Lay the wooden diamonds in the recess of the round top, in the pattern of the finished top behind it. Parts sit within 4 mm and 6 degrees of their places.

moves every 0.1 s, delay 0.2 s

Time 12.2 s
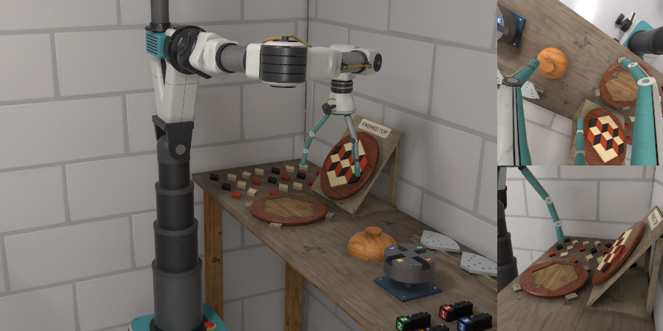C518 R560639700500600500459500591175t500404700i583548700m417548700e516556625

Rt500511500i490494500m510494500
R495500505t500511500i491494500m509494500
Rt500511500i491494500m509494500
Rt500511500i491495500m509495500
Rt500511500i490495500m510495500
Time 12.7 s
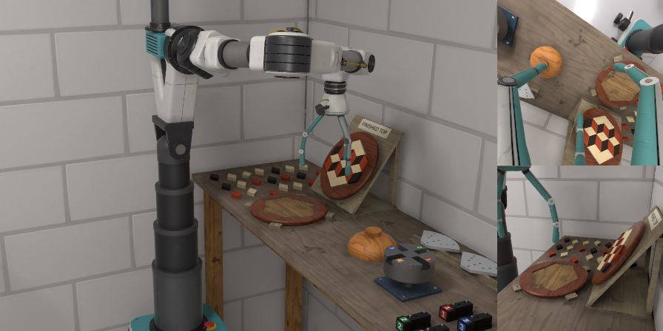C518 R557640705500600500459500591146t500421700i569540700m431540700e518551627

Rt500511500i490495500m510495500
Rt500511500i490495500m510495500
R498498502t500511500i490494500m510494500
R498497502t500511500i490494500m510494500
Rt500511500i490494500m510494500
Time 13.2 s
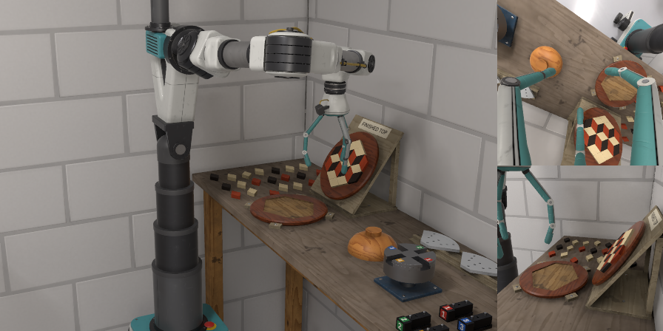C518 R557640705500600500459500591110t500439700i553531700m447531700e518551627

Rt500512500i490494500m510494500
Rt500512500i490494500m510494500
Rt500512500i490494500m510494500
Rt500512500i490494500m510494500
Rt500512500i489494500m511494500
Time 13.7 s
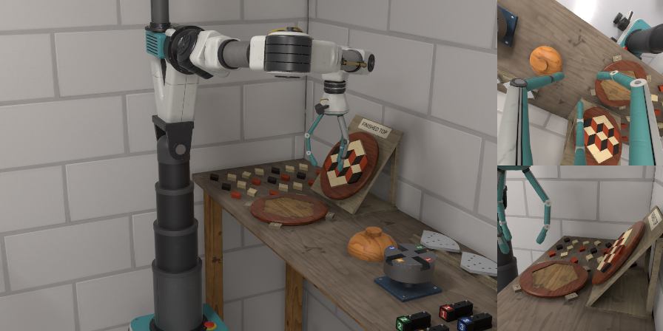C518 R556640705500600500459500591076t500457700i539523700m461523700e518551627

R498499501t500506500i495497500m505497500
R498500500500499500500t500504500i495497500m505497500
R497502499501498500500t500505499i495497499m505497499
R496504498502497501500t500501500i499499500m501499500
R495507498502496501500i499500500m501500500
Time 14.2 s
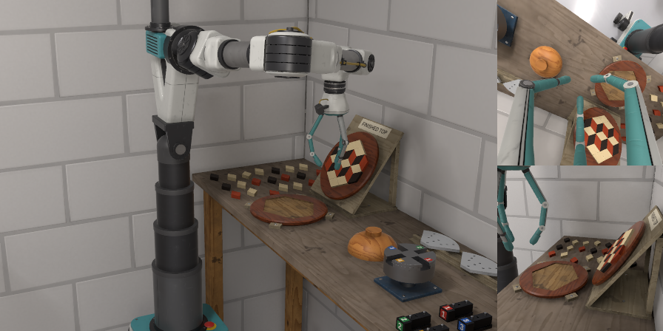C518 R556640705500600500458500591046t500472700i526515700m474515700e518551627

R494509498503495502500e489519492
R492512499504493502500e487522492
R490514501505491502500
R488518504506489503500
R486520508508487503500e485541492
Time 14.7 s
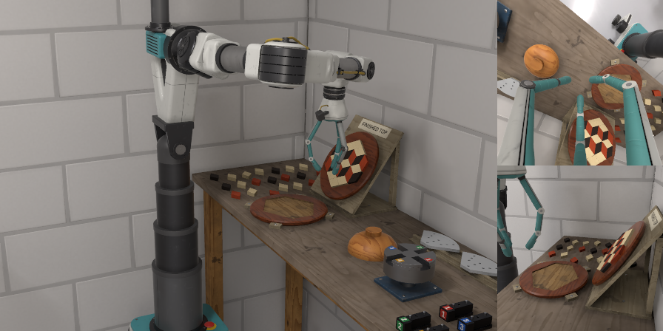C518 R554644704497600504452495588043t500472700i524514700m476514700e515556624

R484523514509484503500e486547494
R482524520510482503500e487557497
R480525529512479502500e490560502
R478526539513476502500e495560507
R476526547515473501500e499557513
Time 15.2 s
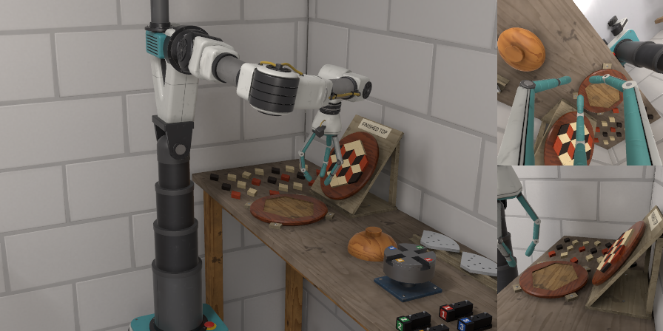C518 R548653708491599515436483575043t500472700i524514700m476514700e511570621

R474523556516470500500e505554519
R471520563517467499500e509553525
R468516571518464497500e515551531
R465512577519461496500e520549538
R461507581520458494500e524545544
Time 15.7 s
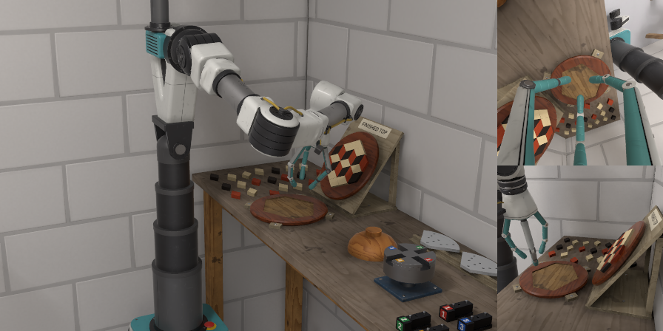C518 R537663729481594529413470539043t500472700i524514700m476514700e511595628

R458501583520455492500e529540551
R454496583520453490500e533533556
R451492580520451488500e536526562
R448490576519449486500e538518566
R446489569518448484500e539510569
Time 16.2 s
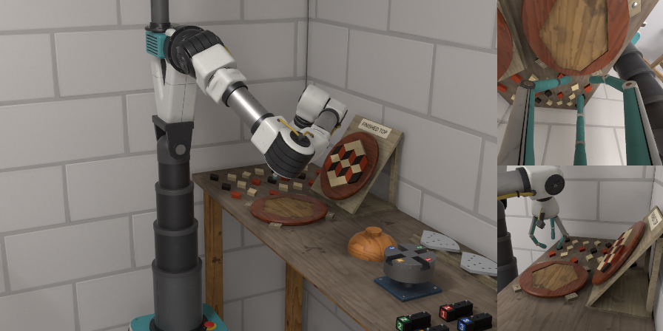C518 R520664762468587538406477474043t500472700i524514700m476514700e522615648

R445488562517447483500e540501571
R446489553515447482500e539493572
R448492543513448481500e537485571
R451495534511449481500e534478570
R456499525509450480500e530473567
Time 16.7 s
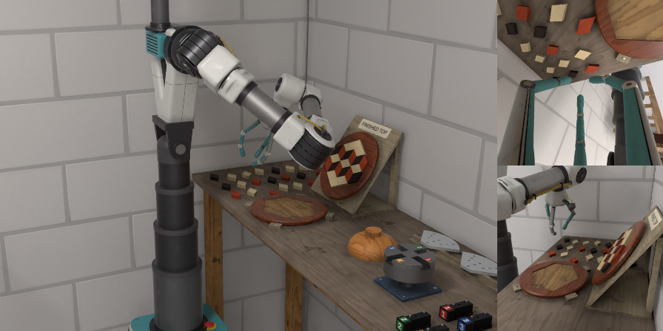C518 R499660788461586532448508415043t500472700i524514700m476514700e538620677

R461502517508451480500e526468564
R468506510506453480500e522465561
R475508504504455481500e518463557
R482510499502458481500e514462553
R488511496500462482500e511462548
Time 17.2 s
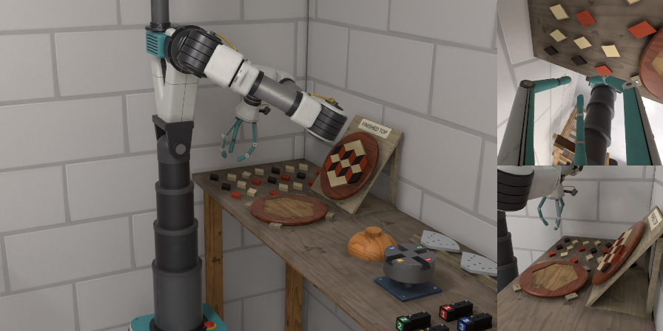C518 R483662796469594517518524404043t500472700i524514700m476514700e550609706

R493512494499465483500e508463543
R498512493498469485500e505465537
R501511492497472486500e503469532
R504509492497477488500e501471527
R505507493497481490500e501474522
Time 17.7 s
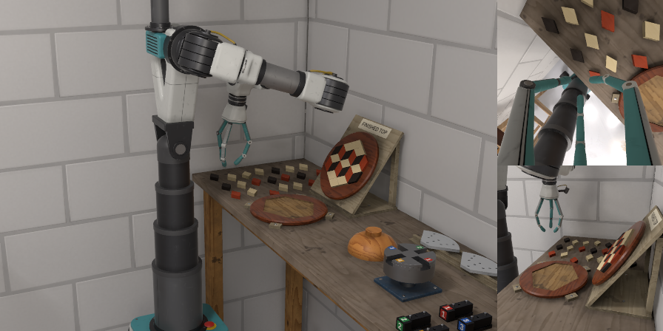C518 R481667793487599506567513427043t500472700i524514700m476514700e554594727

R505506494497485492500e500480517
R504504496498488494500e500485512
hold
R501501499499496497500
hold
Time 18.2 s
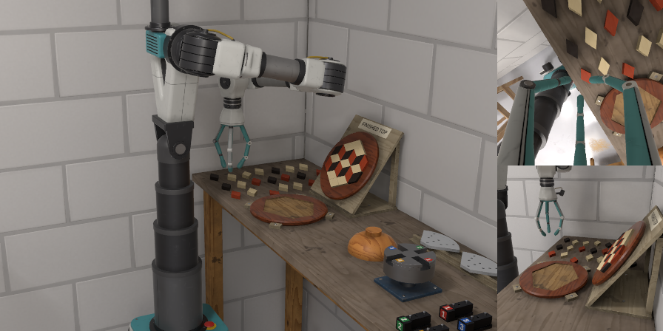C518 R484670790498600500583502445043t500472700i524514700m476514700e554585736

R499500500
R499499501500500500500
hold
hold
R500514500
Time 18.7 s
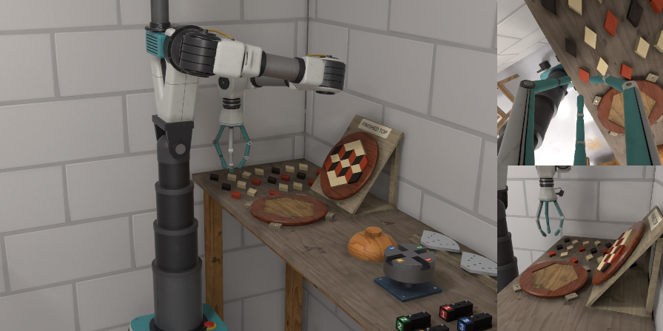C518 R484670790500600500585500447043t500472700i524514700m476514700e554584738

R502528500
R502540499
R501541500
R499531500
R498518500501499500500
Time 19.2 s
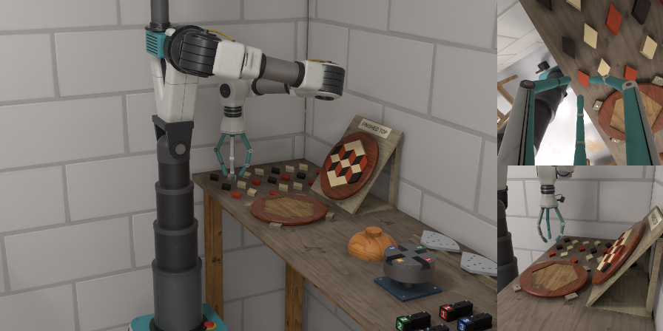C518 R485679790500600500585500447043t500472700i524514700m476514700e553587736

hold
R499503500
hold
R499500501
hold
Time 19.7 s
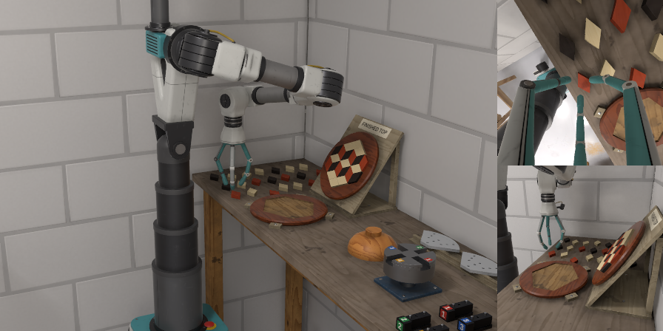C518 R485685790500600501585501447043t500472700i524514700m476514700e552592735

hold
R499509500500501500500
R499518500
R499521500
R498518500
R499511501
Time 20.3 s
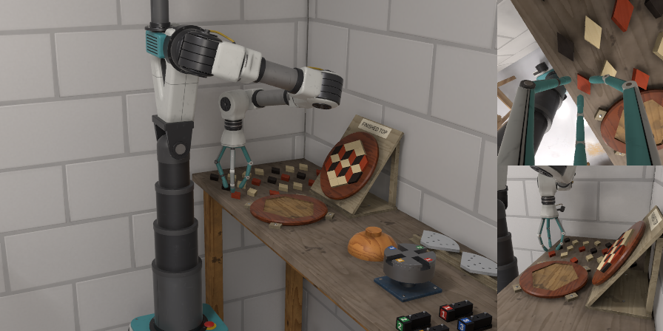C518 R485689790499600500585501447043t500472700i524514700m476514700e552593735

hold
hold
R498500500
hold
hold
hold
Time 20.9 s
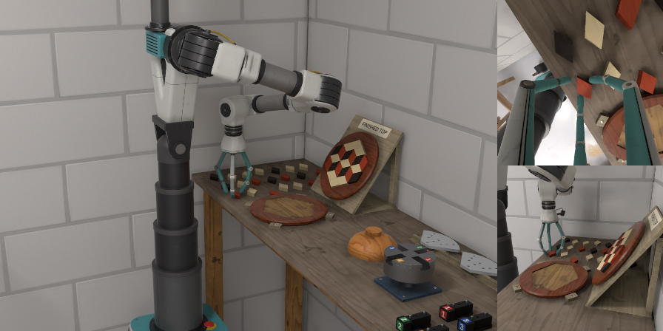C518 R485693790499600501585501447043t500472700i524514700m476514700e551596735

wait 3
Rt500505500i496497500m504497500
Rt500505499i495496499m505496499
Rt500502500i499499500m501499500
Rt500502499i498499499m502499499
R499496500t500504499i495498499m505498499
R499489500
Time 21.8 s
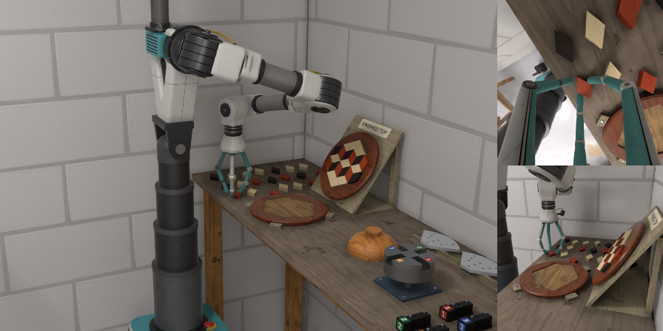C518 R485693790499600501585501447035t500476699i521512699m479512699e551596735

R500481499499501499500
R501473498499503499500t500497501i499501500m501501500
R509472492499507499500t500497501
R522477481500513500500
R534486471500519500500
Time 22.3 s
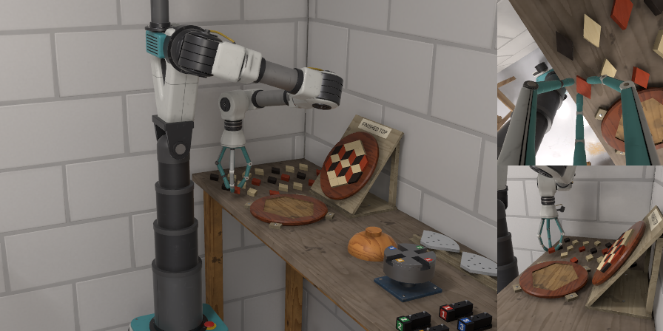C518 R485687789500600500584500445033t500479699i521511699m479511699e552594735

R542492464500523500500i498500500m502500500
R545496461500525500500
R546497460500526500500i497500500m503500500
R545498460500526500500e503486428
R546498460499525500500
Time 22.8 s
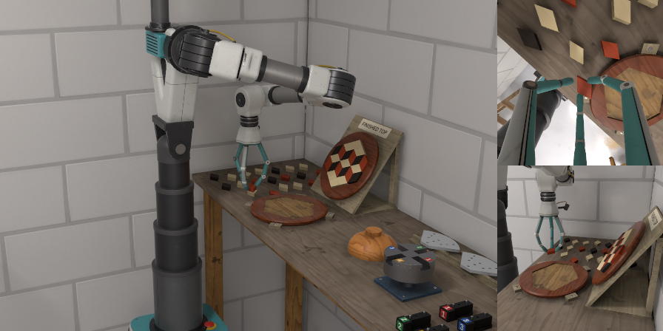C518 R500682777500600500565500424034t500478699i521512700m479512700e558589716

R546498460499525500500m503499500
R546498461499525499500
R546498461500526499500i496499499m504499499
R546498460500526499500
R546498461500525500500
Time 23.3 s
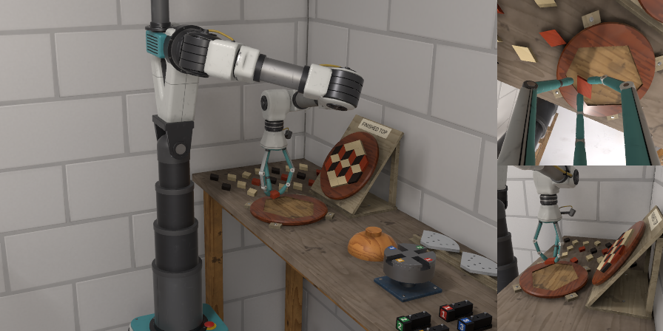C518 R520681761500600500535500406034t500478699i521512700m479512700e557583688

R544498462499524500500e481487447
R540499465499522500500e482487456
R534500470499519499500i495499499m504499499
R526502478500514499500
R516505487i495498499
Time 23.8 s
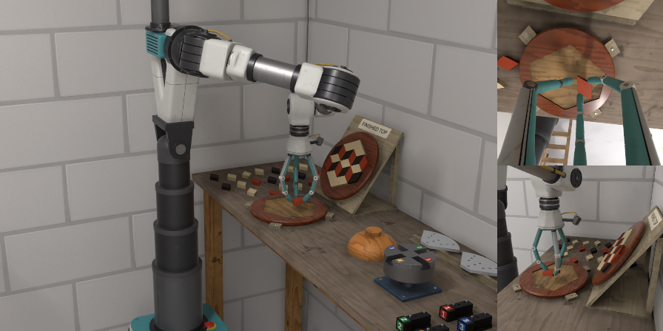C518 R536681747499600500504500400033t500478699i521512700m480511700e551578665

R508506494500504500500
R502505498
Ri495499499m505499498
R499501500
hold
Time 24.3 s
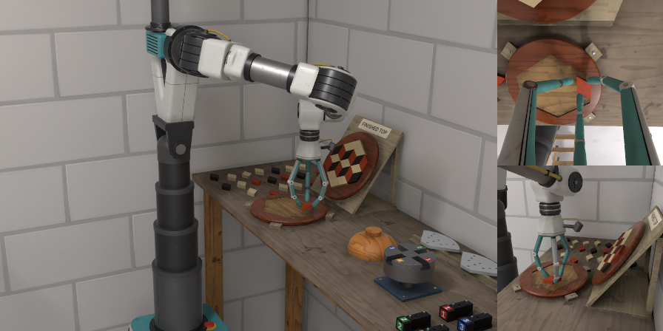C518 R543683741500600500492500400033t500478699i520511700m480511700e548578659

Ri494499499m505500499
hold
hold
R500503500500501499500i494500498
R501507499
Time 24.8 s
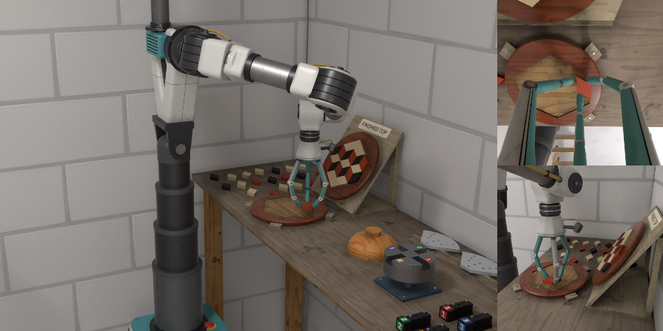C518 R544684741500600500491500400033t500478699i520511700m480511699e548578659

R501511499
R500512499
R499511500m506499499
R499508501
hold
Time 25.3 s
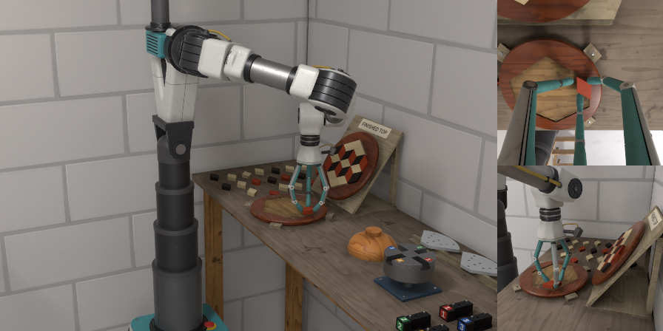C518 R544687740500600500491500400033t500478699i520511699m480511699e548579659

R499502500
Rm507499499
hold
hold
R499499500t500494500i499503499m502502498
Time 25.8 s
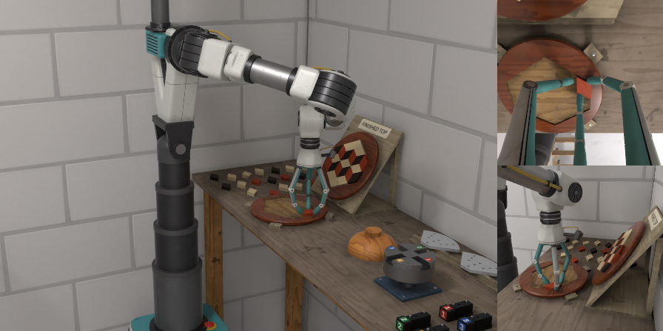C518 R544689740500600500491500400033t500478699i520511699m480511700e548580660

Ri500503499m501503498
Rt500496500i501503500
Ri501502500m500503500
R499496500
R499491501i501501500m499501500
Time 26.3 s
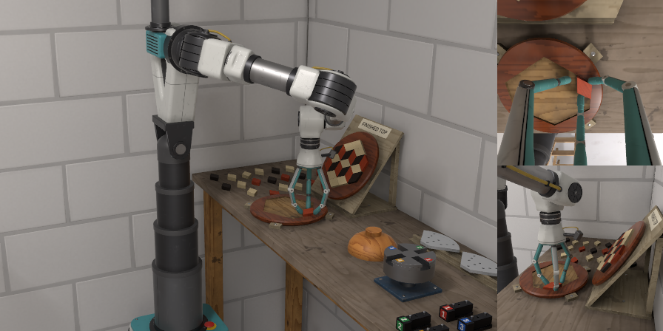C518 R544689740500600500491500400039t500472699i521514699m479514698e548580660

R499488501i502500500m499500500
R499490501i502499501m497499501
R498493501
hold
hold
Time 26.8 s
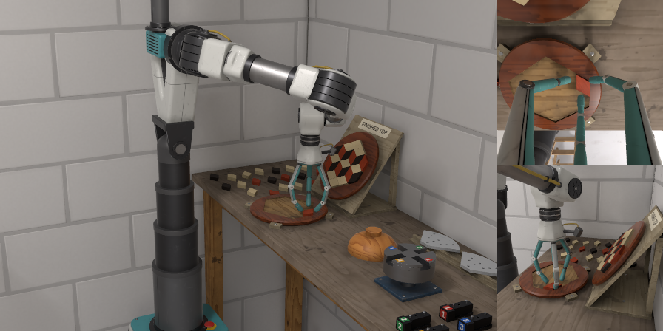C518 R545687740500600500491500400042t500472699i524514699m477514699e547579659

hold
hold
R497491505500500498500
R495483513498500497500
R489479528496500494500
R483479543494500491500e526500556
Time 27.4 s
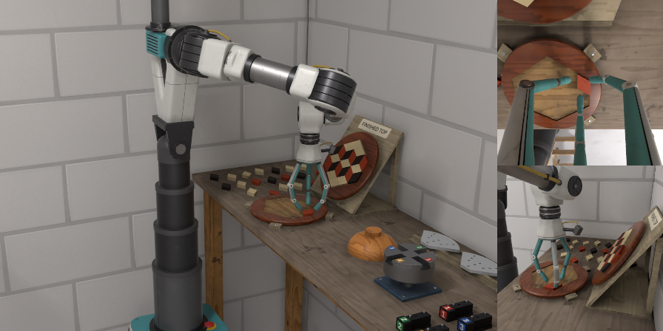C518 R544685741501600500491500400043t500472699i524514700m476514700e548579659

R476481554492500489500e530503579
R472481559491500488500e528503593
R469482561490500487500
R468482561491500487500
R469482561491500487500
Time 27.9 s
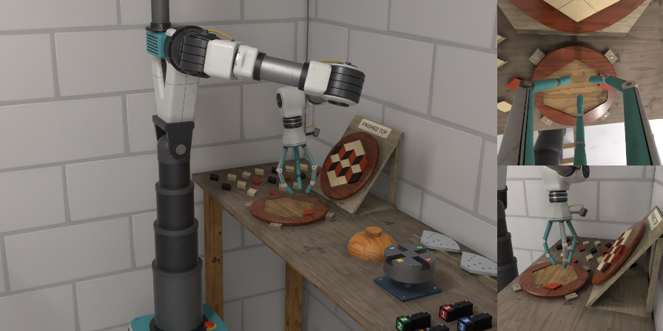C518 R538677758514599491490492401043t500472699i524514700m476514700e557579682

R471482562491500487500
R476484564491500487500e484500602
R484487565491500487500e478486599
R500493564491500487500e474481588
R515499560491500487500e471474578
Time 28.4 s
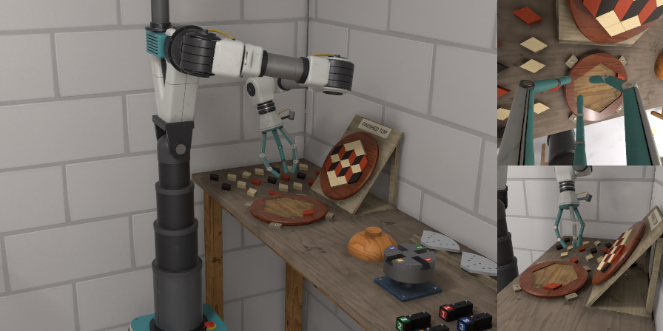C518 R528670783531593478488481403043t500472699i524514700m476514700e558581726

R531505552491500487500e472481562
R543510545492500488500e475490547
R551513538494500490500
R556515533496499493500
R557515530498499495500
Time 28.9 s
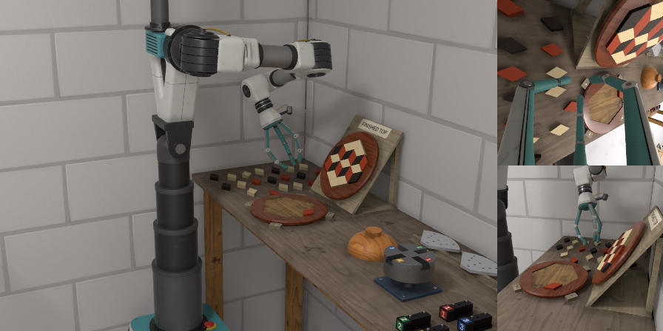C518 R538671804546582466483471406043t500472699i524514700m476514700e546574757

R557515529
R556514529e489517511
R553513529e487519512
R546512525
R535512522
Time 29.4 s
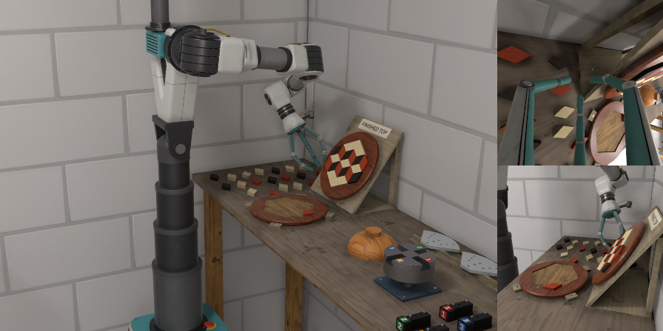C518 R561677816550579464482469407043t500472699i524514700m476514700e541578764

R522511515
R511510509
R505507504
R501505501
hold
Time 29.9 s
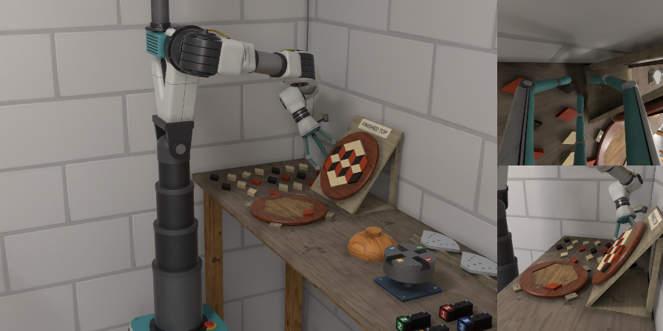C518 R573682823550579464482469407043t500472699i524514700m476514700e535584769

R499500500500500500500
hold
hold
R498499500
hold
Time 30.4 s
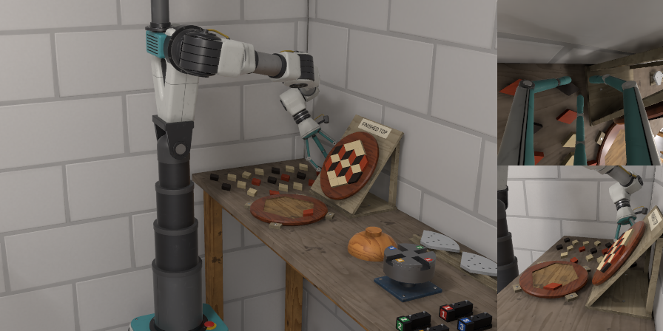C518 R574683824550579464482469407043t500472699i524514700m476514700e535585770

hold
R490496499501500501500
R479494497502500503500
R464493495504500506500
R452495493505500508500
R443496492507500510500
R438497492507500511500
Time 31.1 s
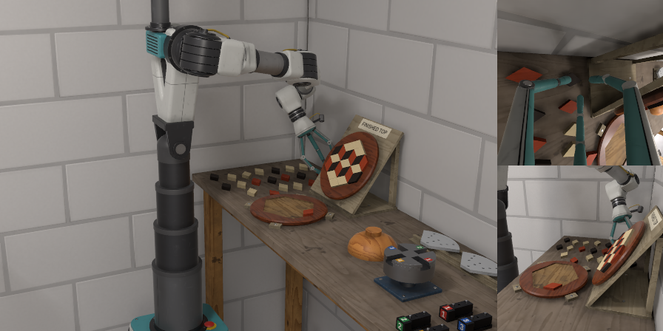C518 R566682823547582467483471406043t500472699i524514700m476514700e537583767

R436497491507500511500
R436497490507500511500
R435497490507500511500
R435497491507500512500
R435498491507500512500
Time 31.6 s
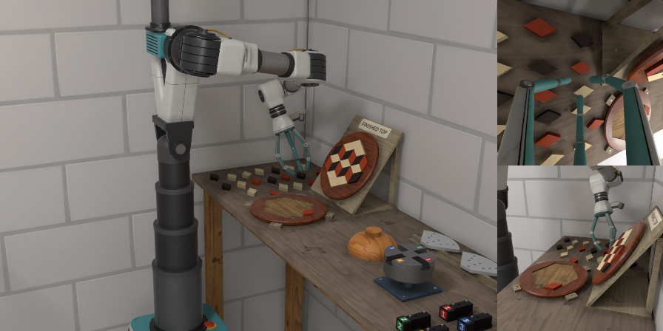C518 R541682820535590476488479403043t500472699i524514700m476514700e543582760

R435498491507500512500
R435498491507500511500
R436498491508499511500
R436498491508499511500
R436499491507500511500
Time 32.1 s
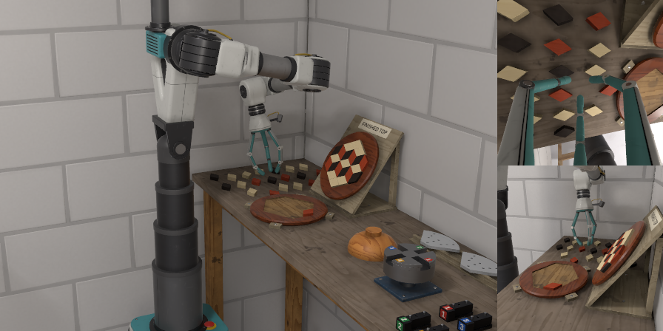C518 R514682817521597486491488401043t500472699i524514700m476514700e545585755

R437499491507500511500
R440499492507500511500
R447500492506500510500
R457502494505500508500
R471505496
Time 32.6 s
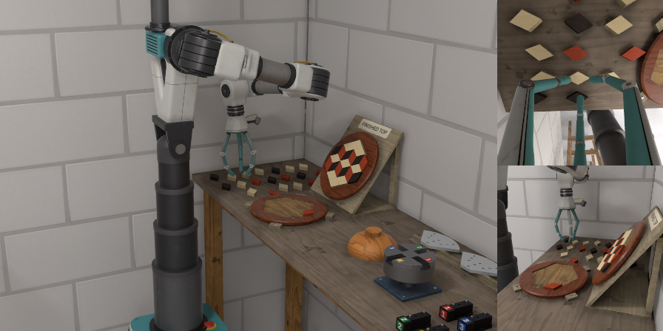C518 R489682814506600497493497400043t500472699i524514700m476514700e544592753

R484507499
R493507500
R497505500
hold
hold
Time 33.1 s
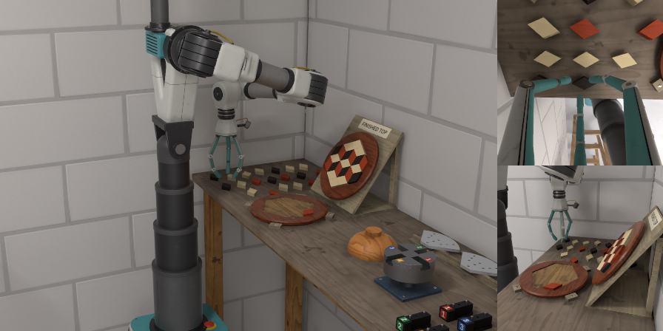C518 R479684812500600500493500400043t500472699i524514700m476514700e543596753

hold
R498511499500499500500
R497521499
R497525499
R498520500
R499512500
